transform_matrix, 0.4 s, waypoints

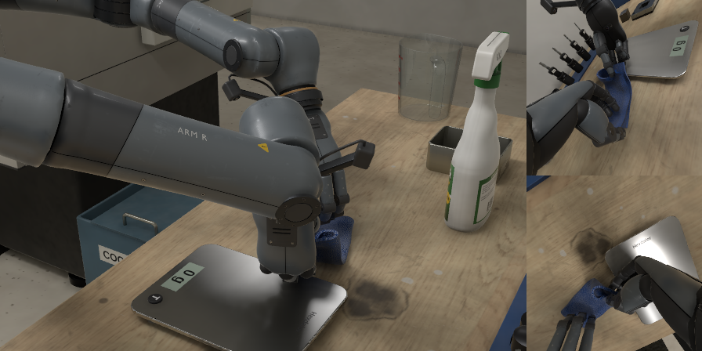R 548 -329 50, 33 78 -53, -20 -49 -85, 2, tips 17 38 123, 24 57 124, 6 57 124, -14 43 57. L 581 -218 37, -1 5 -100, -16 99 6, 33, tips 17 -22 123, 26 -72 125, 6 -72 125, -15 -72 121. Camera 323 -1056 536, 21 87 -45, 97 -24 -1
right matrix: 0.920 -0.204 0.334 0.548 -0.391 -0.492 0.778 -0.329 0.006 -0.846 -0.533 0.050; gripper: 0.002; thumb: 0.017 0.038 0.123; index: 0.024 0.057 0.124; middle: 0.006 0.057 0.124; ring: -0.014 0.043 0.057
left matrix: -0.988 -0.156 -0.012 0.581 -0.157 0.986 0.054 -0.218 0.004 0.056 -0.998 0.037; gripper: 0.033; thumb: 0.017 -0.022 0.123; index: 0.026 -0.072 0.125; middle: 0.006 -0.072 0.125; ring: -0.015 -0.072 0.121

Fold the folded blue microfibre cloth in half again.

right matrix: 0.920 -0.204 0.334 0.548 -0.391 -0.492 0.777 -0.330 0.006 -0.846 -0.533 0.050; gripper: 0.000; thumb: 0.017 0.044 0.122; index: 0.024 0.054 0.123; middle: 0.006 0.054 0.123; ring: -0.014 0.043 0.058
left matrix: -0.967 -0.256 -0.010 0.594 -0.256 0.966 0.038 -0.184 0.000 0.039 -0.999 0.089; gripper: 0.037; thumb: 0.017 -0.020 0.124; index: 0.026 -0.074 0.125; middle: 0.006 -0.074 0.125; ring: -0.015 -0.074 0.121
